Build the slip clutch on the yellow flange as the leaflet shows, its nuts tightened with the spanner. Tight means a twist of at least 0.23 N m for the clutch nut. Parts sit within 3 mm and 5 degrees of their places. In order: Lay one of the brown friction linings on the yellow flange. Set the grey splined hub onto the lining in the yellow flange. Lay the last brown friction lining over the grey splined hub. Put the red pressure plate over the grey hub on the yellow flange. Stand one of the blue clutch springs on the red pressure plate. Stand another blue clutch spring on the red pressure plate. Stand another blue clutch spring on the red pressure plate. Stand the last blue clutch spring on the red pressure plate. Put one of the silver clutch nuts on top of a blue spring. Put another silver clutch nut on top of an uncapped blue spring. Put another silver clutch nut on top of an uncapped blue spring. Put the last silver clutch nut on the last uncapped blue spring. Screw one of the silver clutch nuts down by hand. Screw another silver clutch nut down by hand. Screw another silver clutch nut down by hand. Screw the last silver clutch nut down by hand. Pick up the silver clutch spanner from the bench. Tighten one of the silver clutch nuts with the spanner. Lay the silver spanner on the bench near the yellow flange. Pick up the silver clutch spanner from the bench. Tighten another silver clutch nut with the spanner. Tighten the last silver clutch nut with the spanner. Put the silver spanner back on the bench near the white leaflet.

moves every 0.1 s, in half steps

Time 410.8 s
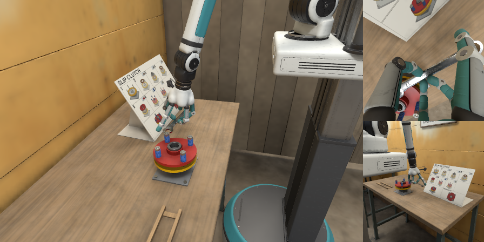C530 R490617453482598504589519459015t500484633i595469642m510513633r491512633l402468641e543463460

R514498496500512500500
R514498496500512500500
R514498496500512500500
R514498496500512500500
R514498496500514500500
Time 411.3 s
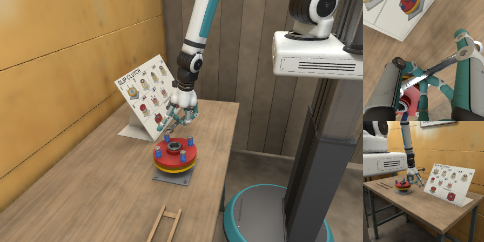C530 R493618451482598507584519449015t500484633i595469642m510513633r491512633l402468641e544463458

R512498495500514500500
R511498492500512500500
R511496492500512500500
R511496492500512500500
R507498495500508500500
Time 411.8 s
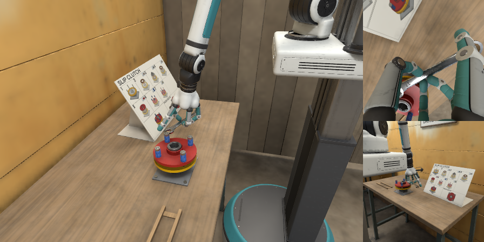C530 R495617449484598509577518439015t500484633i595469642m510513633r491512633l402468641e545462455

hold
R499498497
R497500496
R497500494
R498500492
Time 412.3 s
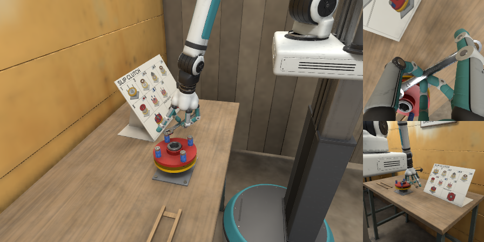C530 R494618448484598509577518439015t500484633i595469642m510513633r492512633l402468641e545463455

R499500490
R499498490
R499498493
hold
hold
R502496501
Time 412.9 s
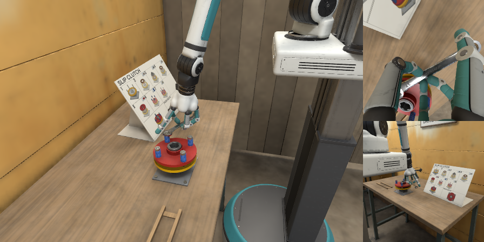C530 R494618446484598509577518439015t500484633i595469642m510513633r492512633l402468641e544464453

R503494499501502498500t500509494i502499499m497493496r502494496l494498496
R503494499500504496500t500514488m494489491r505489491
R503494499499504493500t500519483i499500500m491485486r508485487l496499497
Ri496501502l499500499
R503496499500500496500i495502503l501500501
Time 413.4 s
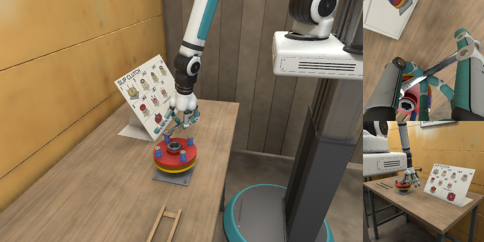C530 R494618446488599510576516437014t500485632i595469642m509512633r492512633l399468640e544464453

Ri495502503
R503498499m491485486l499499499
hold
hold
R506498497500504500500i499500500r507485487l502501501
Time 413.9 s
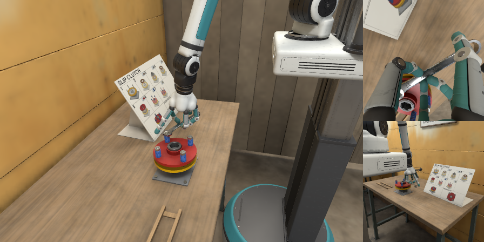C530 R494618446489599510576515437013t500485633i590471645m509512633r493512632l400467640e544464453

R508498493500512500500
R513496489500520500500i499500500m492484486l503501502
R516496483500526500500l504501502
R518498480498532499500
R517498477498534499500
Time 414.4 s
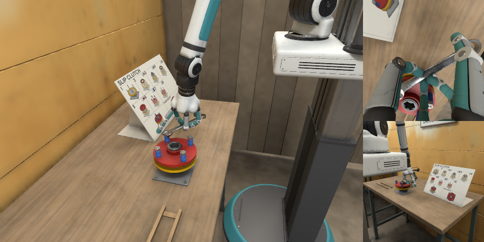C530 R497618443491599512561515423013t500485633i589471645m509512633r493512632l405469643e545464451

R517496477500534500500t500519483r506485488l503501502
R514496478499532502500l503501502
R510498481499526502500
R509498484498520499500
R505496491498512499500l500500499
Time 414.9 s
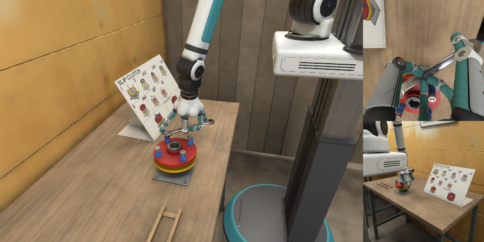C530 R500618438494599514539515409013t500485633i589471645m509512633r493512632l408470645e546465447

R502496496
hold
Rr505484488l502501501
Rt500518484m493485487r504485489
Rt500515488i499500501m495488491r502488492l503501502
Rt500512491m497490493r500491495
